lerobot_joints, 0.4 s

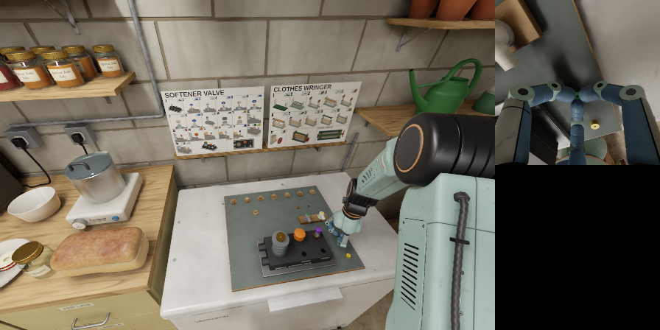R joints 26 34 110 5 30 114, 405 -208 19, 0 0 -100, -82 -58 0, 8, tips 0 -12 132, 10 6 133, -11 6 133. Torso joints 291. Base. Camera 56 197 704, 77 -12 -63, -15 -99 0
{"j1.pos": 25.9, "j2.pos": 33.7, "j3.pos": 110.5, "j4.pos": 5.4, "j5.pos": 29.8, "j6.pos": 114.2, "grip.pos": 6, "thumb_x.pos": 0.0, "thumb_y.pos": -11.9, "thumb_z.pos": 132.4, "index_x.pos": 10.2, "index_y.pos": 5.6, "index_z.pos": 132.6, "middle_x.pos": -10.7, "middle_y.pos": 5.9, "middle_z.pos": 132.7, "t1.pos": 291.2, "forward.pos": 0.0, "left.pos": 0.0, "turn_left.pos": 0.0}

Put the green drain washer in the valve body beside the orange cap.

{"j1.pos": 26.0, "j2.pos": 32.7, "j3.pos": 110.5, "j4.pos": 5.3, "j5.pos": 30.7, "j6.pos": 114.4, "grip.pos": 0, "thumb_x.pos": 0.0, "thumb_y.pos": -9.3, "thumb_z.pos": 130.5, "index_x.pos": 6.2, "index_y.pos": 3.8, "index_z.pos": 129.6, "middle_x.pos": -6.6, "middle_y.pos": 3.3, "middle_z.pos": 129.6, "t1.pos": 291.2, "forward.pos": -0.1, "left.pos": 0.0, "turn_left.pos": 0.0}
